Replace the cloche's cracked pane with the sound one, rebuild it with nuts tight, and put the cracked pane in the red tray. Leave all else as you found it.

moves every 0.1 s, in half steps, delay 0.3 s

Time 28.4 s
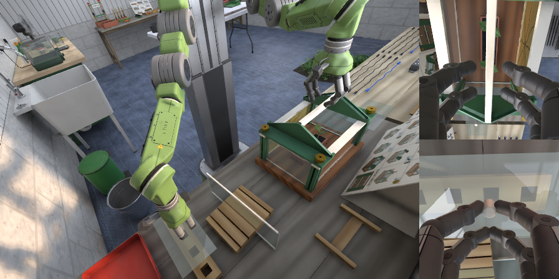C543 R453642317500600500439500579009t519488646i518513646m482505645r482495645e461553390 L572594389500600500439500579030t518523646i518477646m482477646r482523646e555544464

R502496504
hold
hold
hold
hold
hold
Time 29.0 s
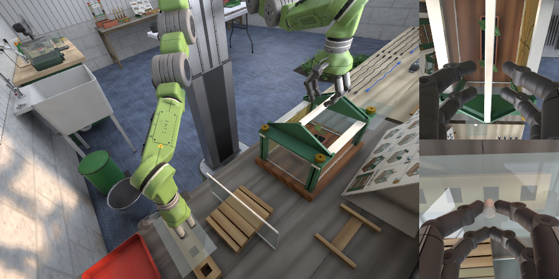C543 R454642317500600500439500579009t519488646i518513646m482505645r482495645e461553390 L572594390500600500439500579030t518523646i518477646m482477646r482523646e555544464

R499508504500500497500 L502508504
R498522503502500494500 L502520504t500498500i500502500m500502500r500498500
R497536500503500492500 L500530503i500503499m500504499r500496499
R498538499503500492500 L499532502497502500500t500492498i500511497m500511497r500489497
R499530502502500494500e491496475 L499528502t500499500i500501500m500501500r500499500
R500518503e496504489 L502518504t500494498i500508498m500508498r500492498e500504500
R501506506498500499500e500506497 L501510506t500503501i500496502m500496502r500504502e501496498
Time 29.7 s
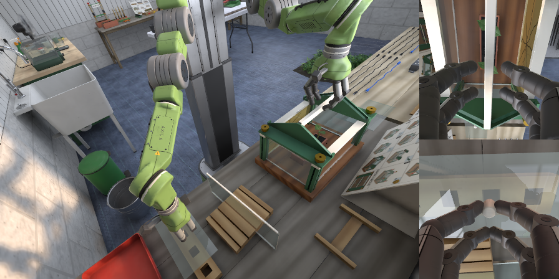C543 R453649317505600503439501579009t519488646i518513646m482505645r482495645e459551385 L572599390500600500439500579023t518519646i518481645m482481645r482519645e555547465

Re500498497 L501500506e500494497
Le501500496
R500498503t500512495i500481492m500484492r500516492 Lt500499501i500501501m500501501r500499501
R500498503t500504499i500493498m500494498r500506498 L500500503t500496500i500504500m500504500r500496500
Rt500499500i500501500m500501500r500499500 Li500505500m500505500r500495500
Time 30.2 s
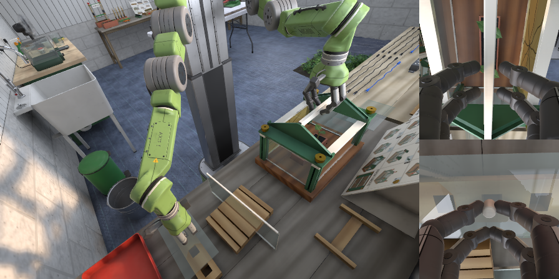C543 R453651317506600503439502579009t518488646i518513646m482505645r482495645e458552384 L573602390500600500439500579023t518520646i518480646m482481646r482519646e554547465

Rt500499500i500501500 Lt500495500i500505500m500505500r500495500
Rt500498499i500501499m500501499r500499499 L500500503t500496500i500505500m500505500r500495500
Rt500498499i500502499m500502499r500498499 Lt500496500i500505500m500505500r500495500
Rt500495500i500506500m500507500r500493500 Lt500495500i500505500m500505500r500498500
Rt500493500i500508501m500512501r500488501 Lt500498499i500504498m500505498r500495498
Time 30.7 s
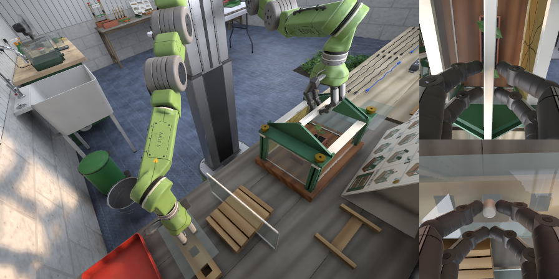C543 R453651317506600502439502579014t518486647i518515646m482507646r482493646e458552384 L573602390500600499439500579011t518514646i518486647m482487647r482514647e554548465

Rt500495500i500506501m500511501r500489501 Lt500492496i500513494m500514494r500485494
Rt500498500i500501500 Lt500485492i500522488m500522488r500477488
Lt500484492i500523488m500524487r500475487
Rr500498500
Ri500499500m500501500
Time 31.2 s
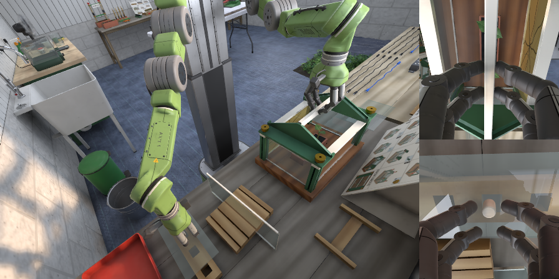C543 R453651317506600503439502579028t518479646i518522647m482519646r482481646e458552384 L573603390500600500439500579007t518512646i518489646m482489646r482512647e554548465

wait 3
R500486503 L500490503
R499474502 L500480503
R498460503 L499472504
R498454503 L499468504
R499460504 L504468508
R500474503 L511468511
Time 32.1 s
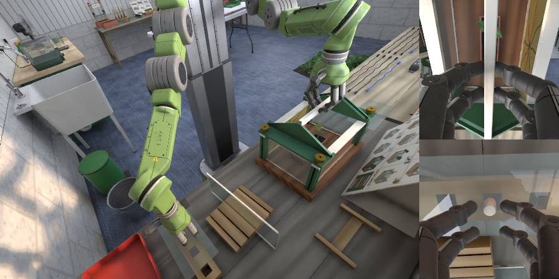C543 R453648317506600502439502579026t518479647i518521646m482521646r482479646e459553386 L573600390500600500439500579006t518511646i518489646m482489646r482511646e554546465

R499488504 L528472529
L547474547
R500496503 L565474566
L579472580
L586474588e519500543
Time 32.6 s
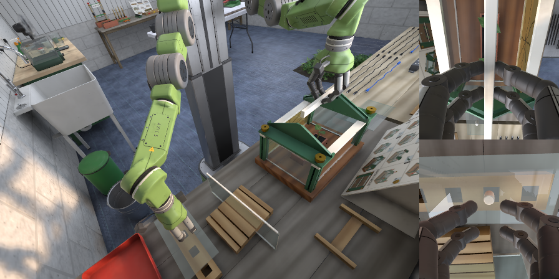C543 R453642317506600502439502579026t518479647i518521646m482521646r482479646e459552388 L576593394500600499439501579006t518511646i518489646m482489646r482511646e556543469

L586478591e520502539
L588492589e518506535
Re500498497 L587506586e518514532
L584528584
L579546580
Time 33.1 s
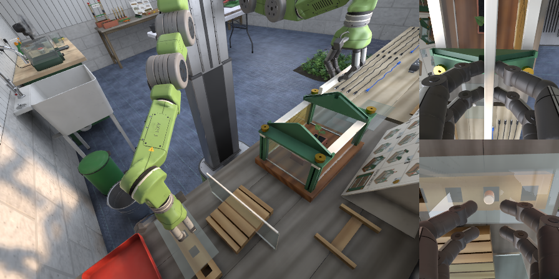C543 R453641317506600503439502579026t518479647i518521646m482521646r482479646e459552388 L597586414500600499439501579006t518511646i518489646m482489646r482511646e560544481

L572568574
L565582569501498498500
L559590561
L555594556
L554598555
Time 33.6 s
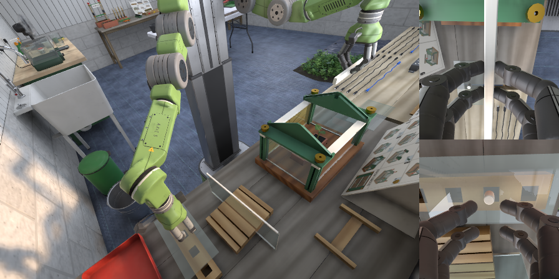C543 R453641317506600503439502579026t518479647i518521646m482521646r482479646e459552388 L617598434499600499439500579006t518511646i518489646m482489646r482511646e564553488

L554598555
L554598555
L552598554
L550594552
L546586549
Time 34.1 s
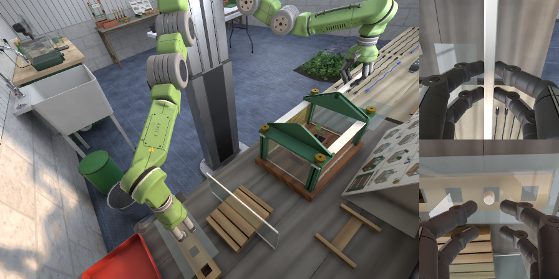C543 R453641317506600502439502579026t518479647i518521646m482521646r482479646e459552388 L632622448499600500439499579006t518511646i518489646m482489646r482511646e569563491

L539570541
L531556532
L521538522
L512522514
L507508508
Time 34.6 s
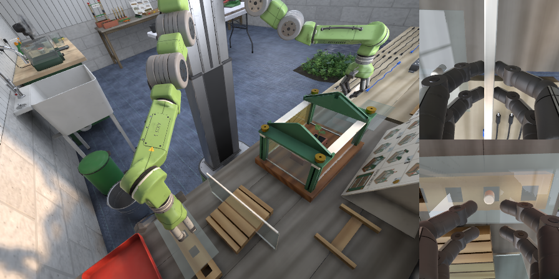C543 R453641317506600502439502579026t518479647i518521646m482521646r482479646e459552388 L643644460499600500439499579006t518511646i518489646m482489646r482511646e576567492

hold
hold
hold
hold
hold
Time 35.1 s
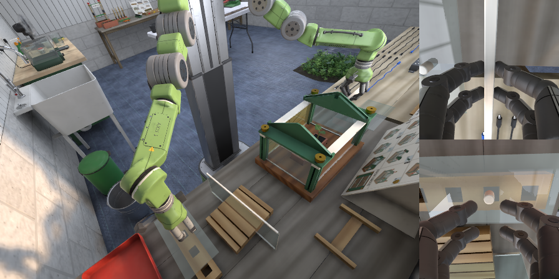C543 R453641317506600502439502579026t518479647i518521646m482521646r482479646e459552388 L646649462500600500439500579006t518511646i518489646m482489646r482511646e577567492

L498500499
R499500502
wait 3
L500508503
L500516503
L499528502
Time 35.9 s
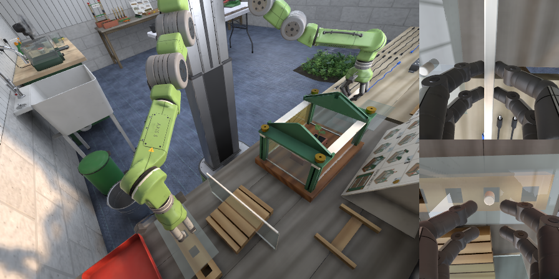C543 R453642317506600502439502579026t518479647i518521646m482521646r482479646e459552387 L646649462500600500439500579006t518511646i518489646m482489646r482511646e577567492

L499534502
L499534502
L500526503
L500518503
L499512502t500489495i500517492m500518491r500481491
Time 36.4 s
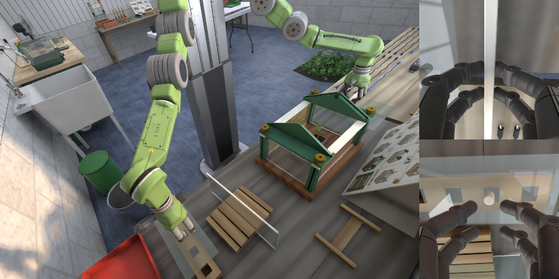C543 R453642317506600502439502579026t518479647i518521646m482521646r482479646e459552387 L646656462500600500439500579006t518511646i518489646m482489646r482511646e579568491

L499506502t500496499i500506498m500506498r500493498
Lt500501500i500499500m500499500r500501500
Lt500501500i500499500m500499500r500501500
Lt500502500i500499500m500499500r500502500
Lt500502500i500498500m500498500r500502500
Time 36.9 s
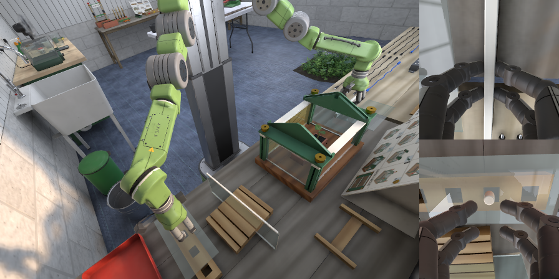C543 R453642317506600502439502579026t518479647i518521646m482521646r482479646e459552387 L646659462500600500439500579009t518513646i518487646m482487647r482513647e580568491

Lt500505500i500495500m500494500r500505500
Li500495500
hold
Lr500502500
Li500499500
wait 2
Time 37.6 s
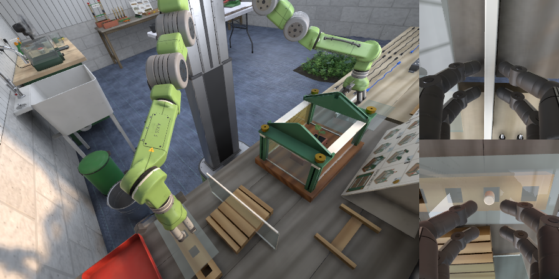C543 R453642317506600502439502579026t518479647i518521646m482521646r482479646e459552387 L646659462500600500439500579021t518518646i518482646m482481647r482519647e580568491

R510490503500506500500t500504500i500496500m500496500r500504500 L499486502
R522482504500514500500t500504499i500494499m500494499r500506499 L499472502t500499500i500502500m500502500r500498500
R542468508500528500500t500502500i500499500m500499500r500501500 L499456502500502500500t500496499i500506498m500507498r500493498
R561456513500542500500t500503499i500497499m500496499r500503499 L496448499500508500500t500499500i500501500m500502500r500498500
R580444517499556502500t500509497i500488496m500488496r500511496 L483444486500532500500t500495499i500507498m500508498r500492498
R594438523502566501500t500501500i500498500m500498500r500502500 L468444473500558500500t500501501i500498501m500498501r500502501
R598440534502574501500t500506498i500491497m500491497r500509497 L455438457500584503500
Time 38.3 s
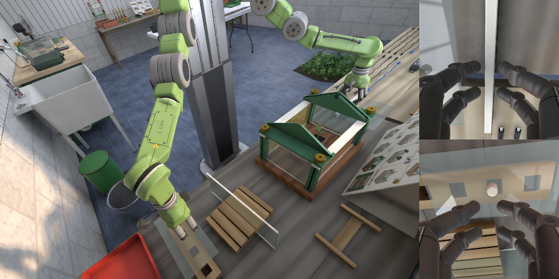C543 R459637317506600501451502587019t518482646i518517646m482517646r482483646e462554392 L646652461500600500439500580016t518516646i518484646m482485646r482515646e577568492

R597444545502582501500t500495502i500506503m500507503r500494503 L448432449502598501500r500504501
R593454560502588501500m500506502e521506529 L444430446502606501500e471502492
R590458570503594500500 L441430446500608503500
R586464578503596500500 L441430446500608503500
R585466582503596500500 L442430444499608502500
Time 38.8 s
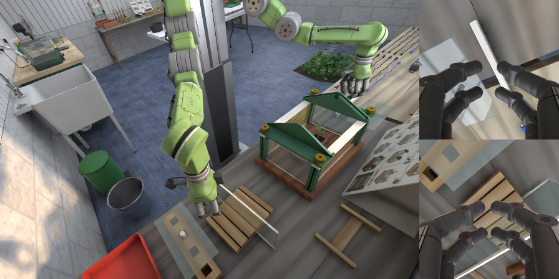C543 R483622325504600497513502599010t518486645i518512645m482512645r482488645e472557405 L636636452501600500499500600017t518517647i518483646m482484647r482516647e568567491

R585468582504596501500i500501500 L442430444500608503500
R584468581504596501500 L441432446500606503500
R585468579506596499500 L439436452502606501500
R583470583504596498500 L434444461502608501500
R572474592504596498500 L427458473500608503500
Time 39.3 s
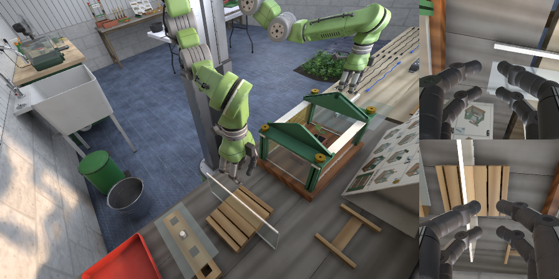C543 R505613345500600496583502555018t518483646i518517647m482517646r482483647e477561420 L621618438500600500581500558018t518517647i518483646m482483647r482517647e563565488

R561480601504592498500 L421470487500608503500
R543488605504584498500 L416484503499604502500
R529494602504574498500 L417492511499596502500
R519498586504560498500 L426498513500582503500
R513500568503548500500 L441500510502566501500e476498524
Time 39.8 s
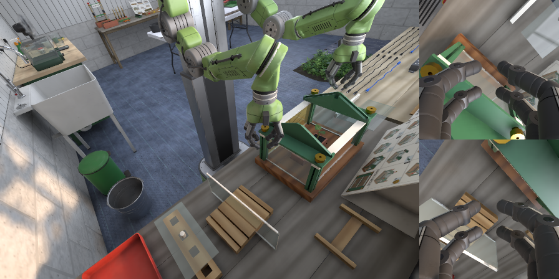C543 R524606368499600498597500475018t518483646i518517647m482517646r482483647e478564430 L603607430501600500595499468018t518517647i518483646m482483647r482517647e556565490

R507502546503532500500 L459502506502546501500
R506502528503520500500 L476502504502528501500
R503502512 L488502503
L496500502499504502500
hold
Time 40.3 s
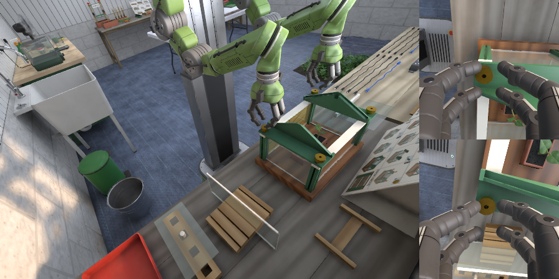C543 R528606386500600500577500436018t518483646i518517647m482517646r482483647e475567437 L588606432501600500560500420018t518517647i518483646m482483647r482517647e550565496

hold
hold
hold
R497500500
hold
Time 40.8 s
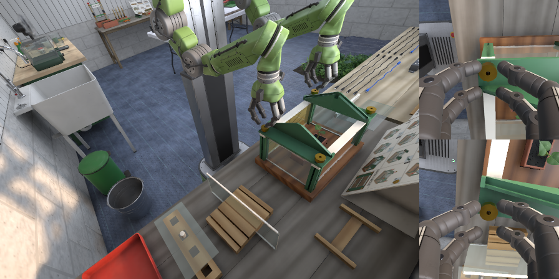C543 R528606387500600500575501434018t518483646i518517647m482517646r482483647e475567437 L587606433500600500557500418018t518517647i518483646m482483647r482517647e550566496

hold
hold
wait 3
R499502502498516499500 L496500502500514500500
R499502502498532499500 L496502502500532500500
R499504502500548500500e499502502 L497504500500550500500e500502500
